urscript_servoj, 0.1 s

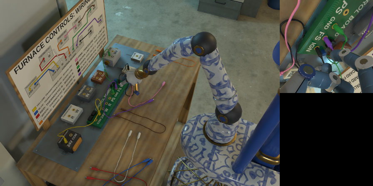R joints 14 27 6 117 1 -1 -18, 613 -75 946, 61 -5 -79, 79 14 60, 24, tips 0 29 103, 14 7 147, -13 8 147. Torso joints 537. Base. Camera 127 798 2071, 26 -58 -77, -91 -42 1
servoj([0.2460, 0.4633, 0.1102, 2.0434, 0.0260, -0.0229, -0.3107])
rq_move(212)
set_thumb([0.000, 0.029, 0.103])
set_index([0.014, 0.007, 0.147])
set_middle([-0.013, 0.008, 0.147])
set_torso([0.537])
set_base([0.000, 0.000, 0.0000])

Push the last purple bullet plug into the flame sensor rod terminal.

servoj([0.0277, 0.4422, -0.0900, 1.9004, -0.0547, 0.3703, -0.3253])
set_thumb([0.000, 0.029, 0.102])
set_index([0.015, 0.008, 0.146])
set_base([0.000, 0.000, -0.0001])
